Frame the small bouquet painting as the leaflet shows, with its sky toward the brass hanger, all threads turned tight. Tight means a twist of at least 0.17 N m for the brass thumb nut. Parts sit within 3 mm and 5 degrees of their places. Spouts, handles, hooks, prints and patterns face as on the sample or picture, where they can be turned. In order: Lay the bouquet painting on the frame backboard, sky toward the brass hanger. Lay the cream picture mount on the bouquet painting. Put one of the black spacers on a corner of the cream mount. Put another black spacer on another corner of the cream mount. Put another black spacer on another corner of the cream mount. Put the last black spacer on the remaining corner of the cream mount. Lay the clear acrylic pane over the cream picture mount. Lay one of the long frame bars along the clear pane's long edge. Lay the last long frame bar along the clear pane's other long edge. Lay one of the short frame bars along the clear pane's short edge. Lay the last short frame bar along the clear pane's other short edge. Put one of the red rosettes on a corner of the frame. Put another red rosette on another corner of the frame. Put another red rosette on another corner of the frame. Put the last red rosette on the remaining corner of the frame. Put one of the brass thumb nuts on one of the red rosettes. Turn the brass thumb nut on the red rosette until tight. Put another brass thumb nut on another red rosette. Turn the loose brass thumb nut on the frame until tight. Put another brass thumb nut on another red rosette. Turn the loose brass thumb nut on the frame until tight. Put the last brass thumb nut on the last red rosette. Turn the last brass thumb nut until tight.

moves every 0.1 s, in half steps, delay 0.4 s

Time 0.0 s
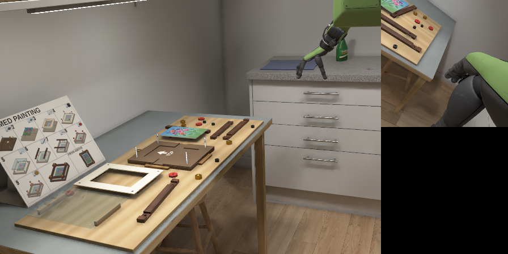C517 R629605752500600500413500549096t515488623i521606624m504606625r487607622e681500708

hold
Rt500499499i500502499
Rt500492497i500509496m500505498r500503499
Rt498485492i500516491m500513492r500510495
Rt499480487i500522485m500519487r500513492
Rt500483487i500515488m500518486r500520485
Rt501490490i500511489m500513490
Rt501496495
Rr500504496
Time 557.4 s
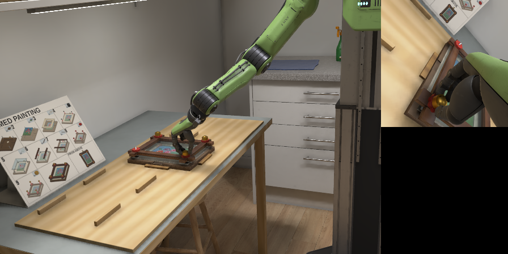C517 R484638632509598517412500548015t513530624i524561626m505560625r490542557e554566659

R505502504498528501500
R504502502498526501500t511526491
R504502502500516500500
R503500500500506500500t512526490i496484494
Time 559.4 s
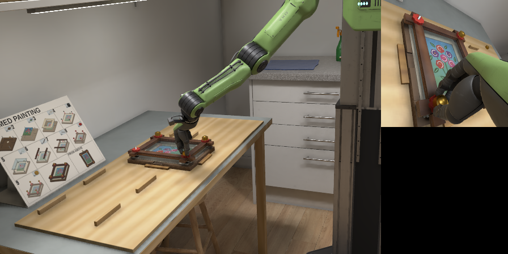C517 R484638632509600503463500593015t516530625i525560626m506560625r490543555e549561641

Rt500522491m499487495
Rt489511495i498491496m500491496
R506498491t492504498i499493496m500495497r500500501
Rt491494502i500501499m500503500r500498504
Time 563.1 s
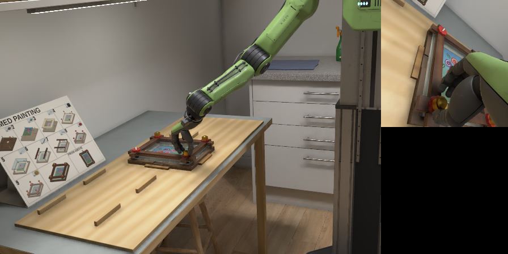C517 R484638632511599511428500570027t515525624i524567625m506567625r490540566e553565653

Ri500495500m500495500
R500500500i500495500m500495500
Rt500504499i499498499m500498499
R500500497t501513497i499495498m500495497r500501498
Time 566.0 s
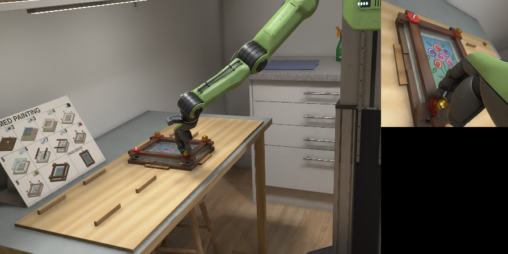C517 R484639633509600503467500595015t509528623i525556625m506558625r489543555e548560639

hold
Rt512518495i497491497m500491496
Rt503506499i499497499m500497499
Rt499499500i500501500m500501500
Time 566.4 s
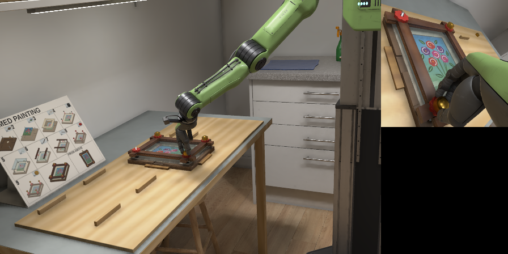C517 R484638633507600502476500597015t509528623i525557625m506558625r489543555e547559638

Rt499498500i500502500m499502500
Rt500497500i500503500m500503500
Rt500496500i500504500m500504500
R500498500500500500500t503493500i500512500m500513500r500498505
Rt505496501r501499505
R500500500t505500501i499508500m500508500r501499505
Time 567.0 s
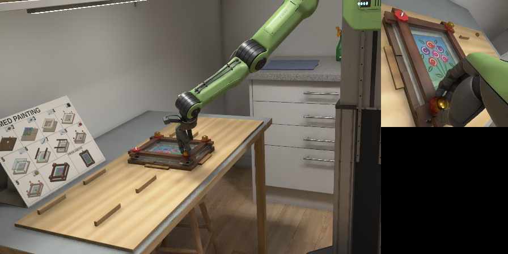C517 R484638633507600502476500597019t508526624i525559625m506560625r489543555e547558638

Rt504502501m500501500r500499506
R500498500t502502500r500499505
R500484500503502500500r500499504
R500470500506502501500r500500502
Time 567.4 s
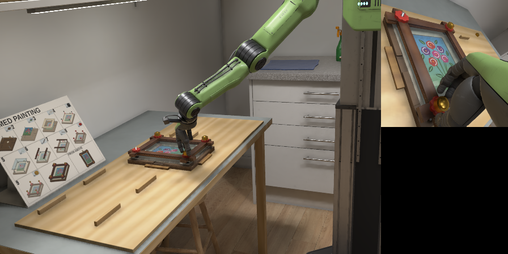C517 R484638633507600502476500597036t512520624i525570625m506572625r490541560e547558637

R500466500507502500500
R502468499
R502480499
R501494502502500499500
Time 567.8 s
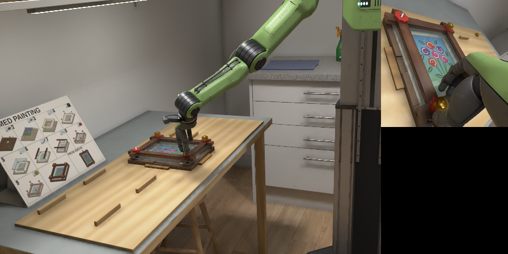C517 R484636632507600503477499597034t514522624i524571625m506571625r490540565e547559639

R500498500
hold
R502500499
hold
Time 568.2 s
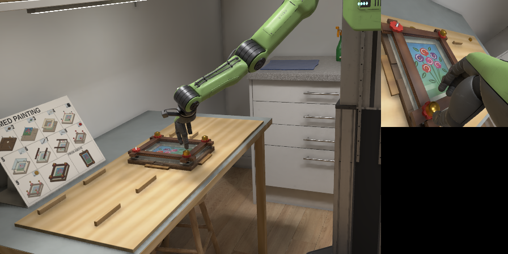C517 R484631632507600506477496597034t514522624i524571625m506571625r490540566e547559640

Rt501499500i500502500m500499500
R500500500t500492501i498510502m499491494
Rt500480502i496522502m499476477
Rt500472500i494526500m500475462
Rt501473497i495524496m501484462
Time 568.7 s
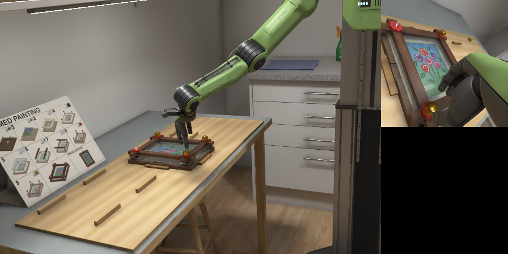C517 R484631632508600506478496597034t515522624i524571625m506571625r490540566e547559640

Ri495514496m501494475
hold
Rm500499494
Rm500500495
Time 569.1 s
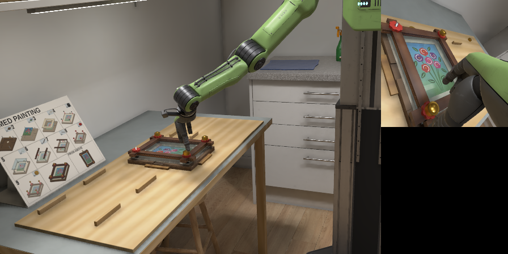C517 R484631632508600506477496597062t515496625i518599626m506545589r490540566e547559640

hold
R500494500t500511502i500495501
R500476500503502500500t500518502i500488501
R499460498506502501500i500488500
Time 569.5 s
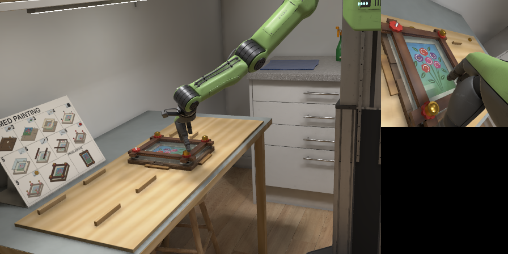C517 R484631632508600506477496597071t515488623i515604624m506543576r490540566e547559640

R500454500506502501500t500512500i500493499
R502460499504502499500t500510499i500492499
R502476499t500513500i500487500
Rt500513500i500487500
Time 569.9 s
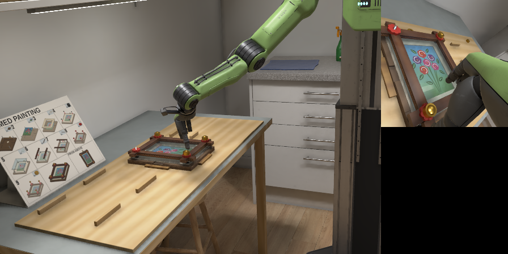C517 R484626632507599508478494597050t516503625i515592626m506543574r490540566e546558642

R501500502500500500500t500511500i500488500
R501500502t500501500i500497500
Rt500497500
Rt500499500i500499500 B500500498
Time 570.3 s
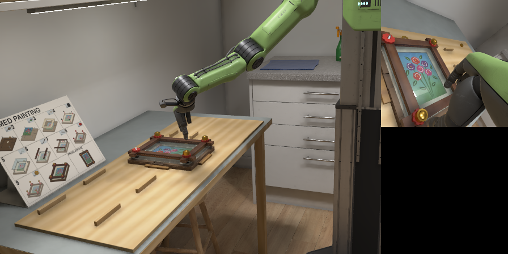C517 R484621632508599510479492597030t515516625i515580625m506543574r490540566e546558643

Rt500509499i501490499m500500499r500500499 B500500490
Rt500504500i500496500m500501500r500500501 B500500479
R500500503500500500500t500507499i500494499m500500499r500500499 B500500467
Rt501515497i501487497m500500497r500500497 B500500458
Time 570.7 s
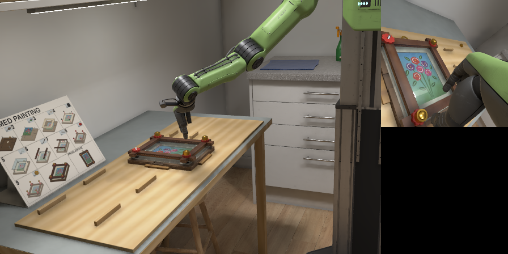C517 R484621633508599510479491597027t515518625i515576625m506543574r490540566e546558643

R500500503t499499500i499501500m500500501r500500501 B500500449
R500500503t499495501r500500501 B500500441
Rm500500502r500500502 B500500434
B500500429
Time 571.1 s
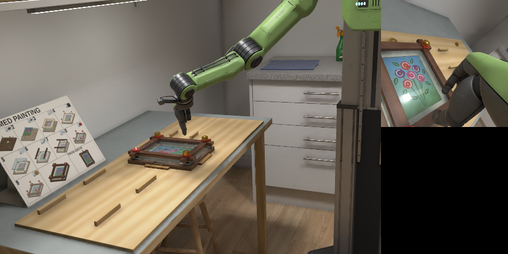C517 R484621648509599510488491599013t516527624i516567624m506543573r490540565e546558653

B500500425
B500500422
B500500420
B500500419
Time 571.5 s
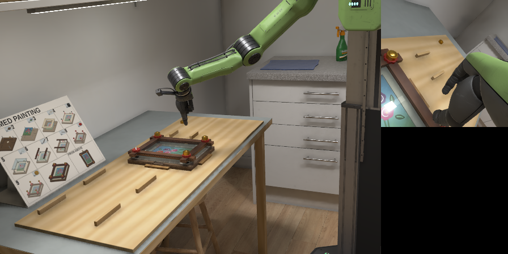C517 R487621681510599508507491599019t515523624i515571625m506543574r490540566e549558674

R502500501 B500500421
B500500425
B500500430
R501498498 B500500435
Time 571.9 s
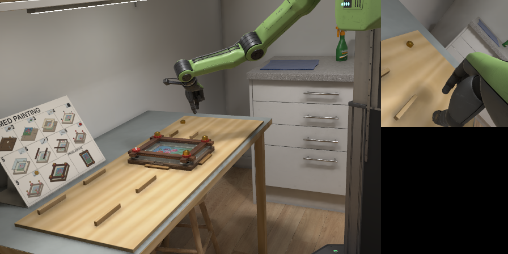C517 R500621720512599505531491595020t515523624i515571625m506543574r490540566e559558698

B500500441
B500500449
R500500498 B499500459
B499500468
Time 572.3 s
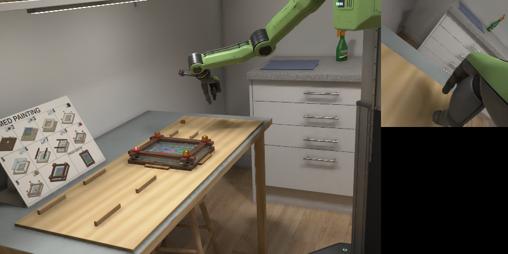C517 R519621751513599503550491586020t515523624i515571625m506543574r490540566e572558717

R500498496 B500500478
B501500489
R498500496 B505500495
B515500490
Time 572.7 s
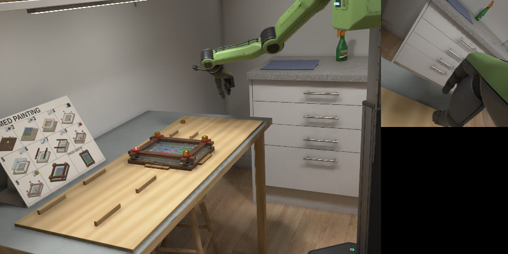C517 R534621768513599501561491579020t515523624i515571625m506543574r490540566e582558727

B530499479
R496502502 B544498468
B554498463
B558498461
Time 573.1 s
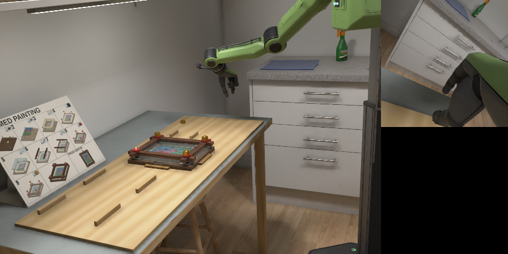C517 R536621771513599500564492577020t515523624i515571625m506543574r490540566e582558729

R498500500 B557498460
B552498462
B542499470
B530499479
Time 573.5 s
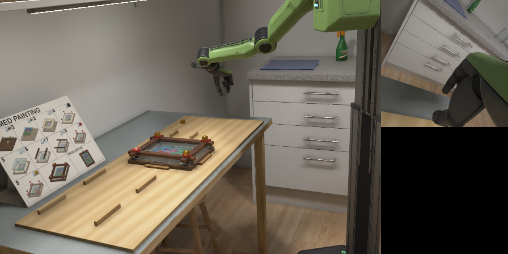C517 R528621779513599499571491569020t515523624i515571625m506543574r490540566e570558733

R504498497 B515499489
hold
R506496497
hold
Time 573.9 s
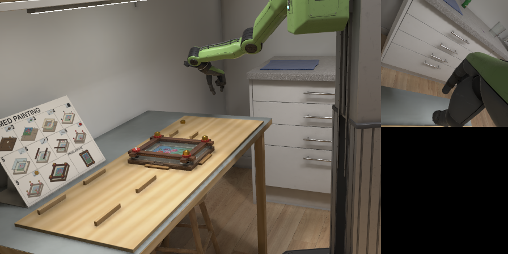C517 R522621788513599498578491562020t515523624i515571625m506543574r490540566e560558737

hold
hold
hold
hold
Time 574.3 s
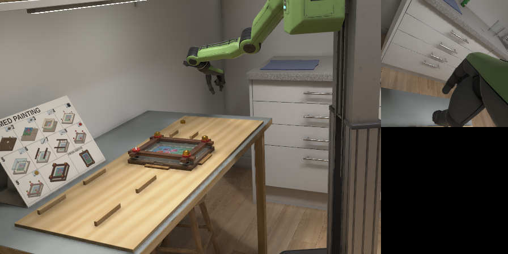C517 R523621788513599498578492562020t515523624i515571625m506543574r490540566e560558737

hold
hold
R494502499496492501500 B500500500
R487504496494482499500
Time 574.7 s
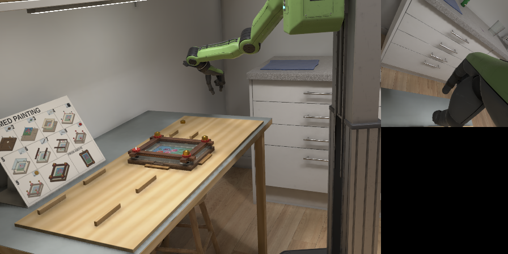C517 R522621788513599498578491562020t515523624i515571625m506543574r490540566e560558737

R483506495492474499500
R481508493490470500500
R477508494490468500500
R474508492490466500500
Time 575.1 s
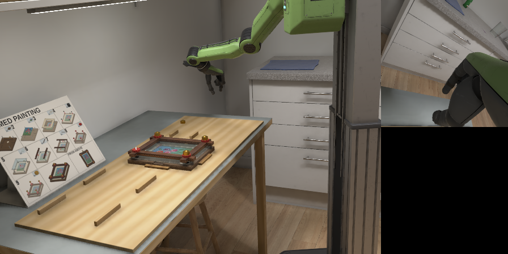C517 R521621787513599496574493567020t515523624i515571625m506543574r490540566e560558737

R474508492490466500500
R476508492490466500500
R478506492492464499500
R478506492492464499500
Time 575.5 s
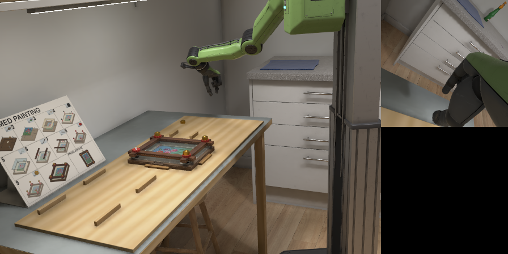C517 R517623786515599492556499583020t515523624i515571625m506543574r490540566e561560737

R478506492494466499500
R476506490494466499500
R476506490493464497500
R476506492495464497500
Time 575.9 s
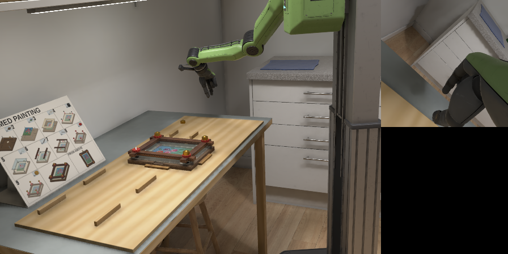C517 R512624784518598489532504595020t515523624i515571625m506543574r490540566e562561736

R478506492496464499500
R478508490498464498500
R478508490498464498500
R476506490500464498500
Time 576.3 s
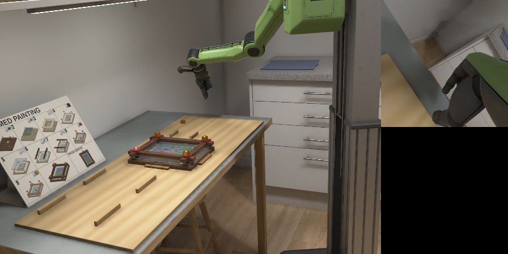C517 R507626783523597490506508599020t515523624i515571625m506543574r490540566e563562735

R476506490500464498500
R478508490500466498500
R478508490502466498500
R478506490502464498500
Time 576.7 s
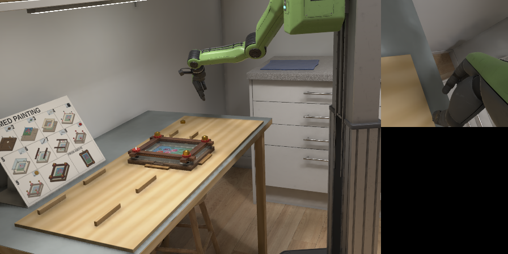C517 R503627781526596496479510597020t515523624i515571625m506543574r490540566e564563734

R478506490504464499500
R478506490504464499500
R478506490504464497500
R477508488506466497500
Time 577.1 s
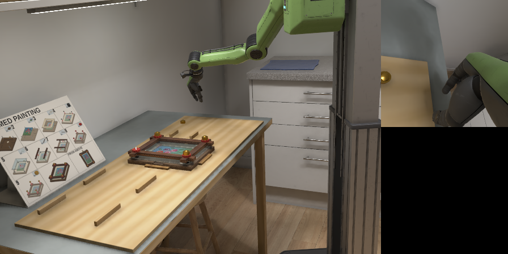C517 R498629779529596504454510588020t515523624i515571625m506543574r490540566e565565733

R479508487506466499500
R479508487508466499500
R480508489508464499500
R478508490510464498500
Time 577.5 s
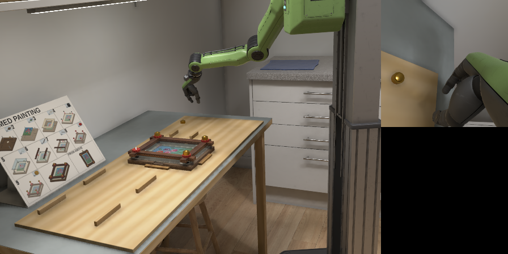C517 R493630777528595514433508573020t515523624i515571625m506543574r490540566e566566731

R478506490510466500500
R477506488510466500500
R479508487512466500500
R479510487512466500500
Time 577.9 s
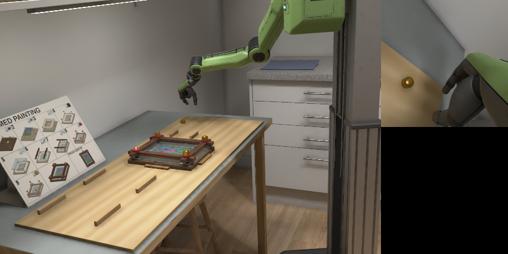C517 R489632776523593527416506553020t515523624i515571625m506543574r490540566e567567730

R480512489512468500500
R480514489512470500500
R482522489512470500500
R486532490512472500500
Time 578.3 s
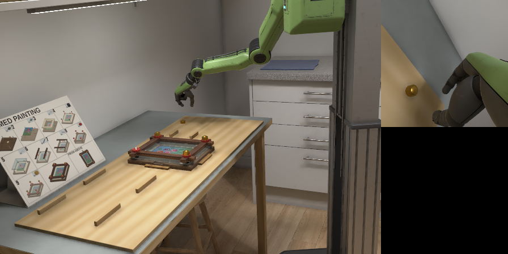C517 R483633774515590540405502530020t515523624i515571625m506543574r490540566e568569728

R491540494508480501500
R497538496502488502500
R499524496
hold
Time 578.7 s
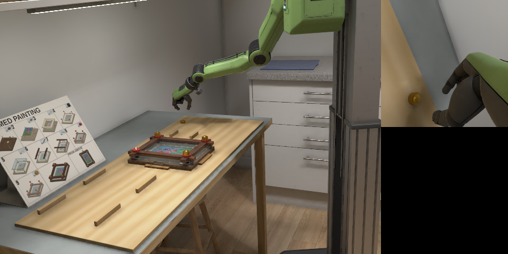C517 R479638772505586551400501509020t515523624i515571625m506543574r490540566e566570726

R500500500500500500500
hold
hold
R498510502
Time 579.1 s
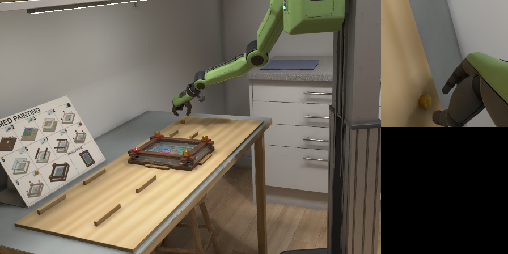C517 R479643772502585552400500504020t515523624i515571625m506543574r490540566e564570724

R496522503500498500500
R498528500
R500526500500498500500
R500520500500498500500
R500514498
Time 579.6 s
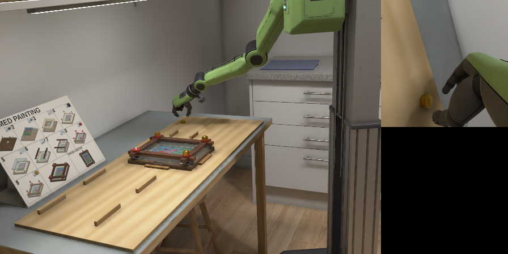C517 R478646772502585552400500503020t515523624i515571625m506543574r490540566e562569723

R502512498500498500500
R500508500
R500504500
hold
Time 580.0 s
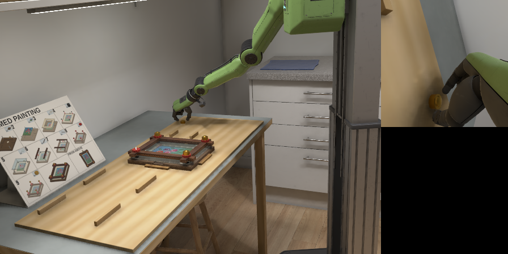C517 R478650772501585552400500502020t515523624i515571625m506543574r490540566e557568722

hold
hold
Rt500506500i500496501
hold
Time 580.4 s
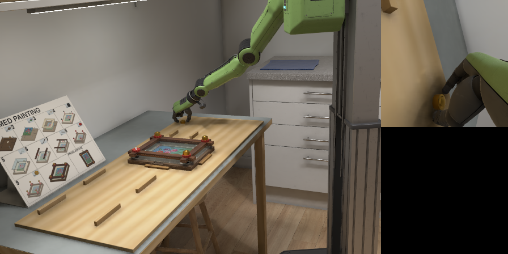C517 R478651772500585552400500501020t515523624i515571625m506543574r490540566e556567721

Rt500506500i500495500
Rt500505500i500493500
Rt500505500i500493500
Ri500494500
Rt501505498i501495498
Rt502510496i502490496m500500497r500500497
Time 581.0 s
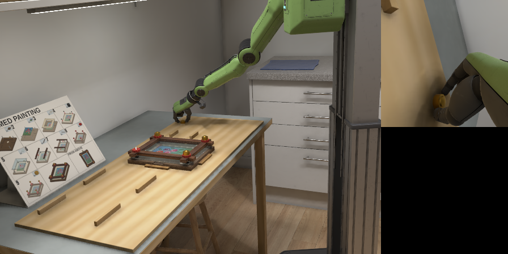C517 R478651772500585552400500501012t515528625i515567626m506543574r490540566e556567721

Rt502515495i503486495
Rm500500497r500500497
R500494500m500500497r500500497
R500486500500502500500m500500497
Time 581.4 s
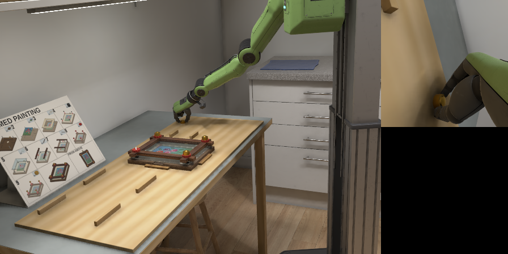C517 R478651772500585552400500501009t515529625i515564626m506543574r490540566e556567721

R498476502m500500497r500500497
R498470500500502500500
R511468506500506500500m500500497r500501497
R533466523498512500500
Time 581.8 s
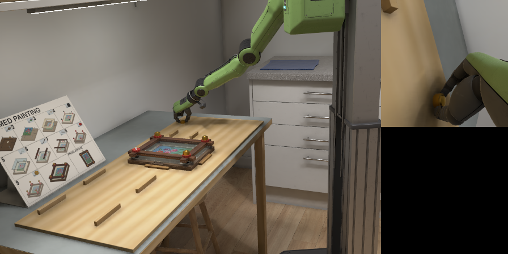C517 R478651772501585552400500501008t515530624i516563625m506544570r490540562e557568722

R554466539498518498500
R569464544498522498500m500501497r500501498
R577460545500524500500
R579456543500524500500
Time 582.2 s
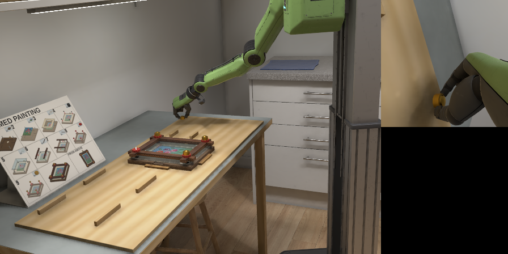C517 R480644773503585552400500505008t515530624i516563625m506544566r490541559e566570725

R578454539502524502500
R579454534502522502500
R579454530504522501500
R576452527505520503500
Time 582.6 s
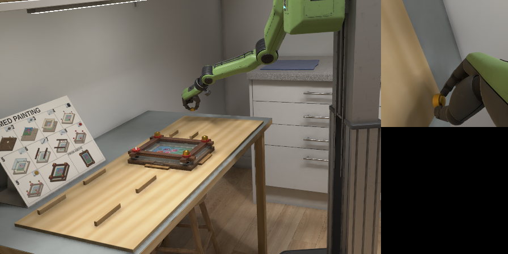C517 R496636783512586550402501521009t515530624i516563625m506544563r490542556e582568735

R566458518505516503500
R548468508502512502500
R527480501502508502500
R510492500
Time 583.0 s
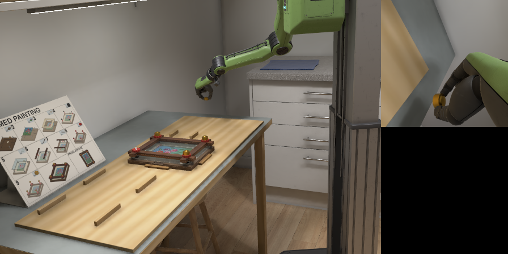C517 R513626790518585550407498537009t515530624i516563625m506545563r490542556e597558747

hold
hold
hold
Rt503514496i501487496r500501499 B500500502
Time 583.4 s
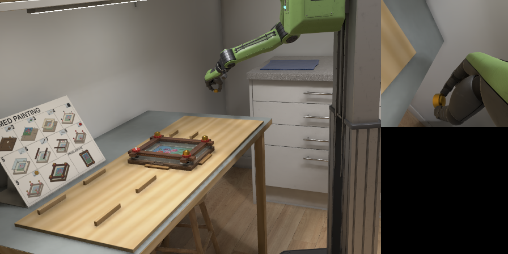C517 R522620792520584550410496544009t515530624i516563625m506545563r490542556e603551752

B500500509
B500500519
R498498498 B500500530
B500500539
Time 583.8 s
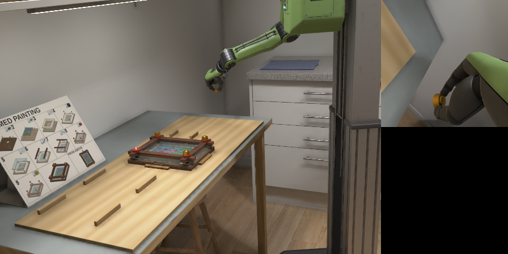C517 R522620792521584550410496544009t515530624i516563625m506545563r490542556e602551752

R498498496 B500500548
R498500496 B500500556
R498500498500498500500 B500500563
B500500568
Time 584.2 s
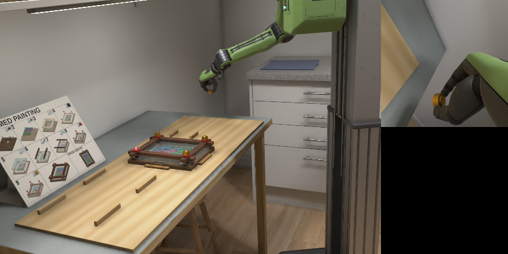C517 R510620784516584551407496537009t516530624i516563625m506545563r490543555e593551751

B500500573
R500500498 B500500577
B500500580
R500498498 B500500581
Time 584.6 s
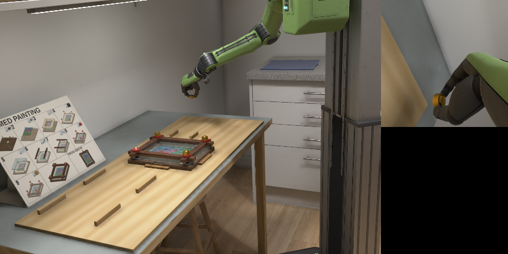C517 R485620763506584554402496518009t516530624i516563625m506545563r490543555e574551746

R501498498t500514496 B500500581
B500500579
B500500577
B500500573
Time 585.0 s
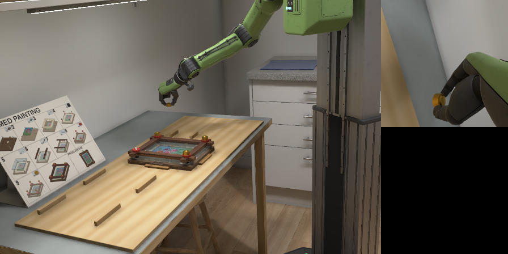C517 R460620729494584554400496494009t516530624i516563625m506545563r490543555e550551734

B500500568
B500500561
B500500554
R500500503 B500500545
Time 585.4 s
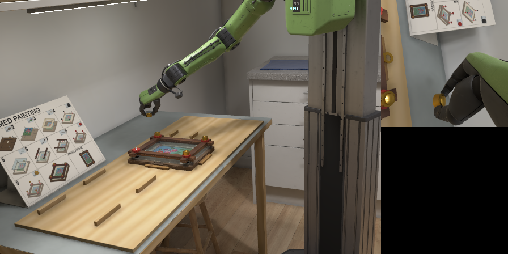C517 R444620692481584551404496472009t515530624i516563625m506545563r490543555e530551717

B500500536
B500500527
R501498501 B500500518
R501498504
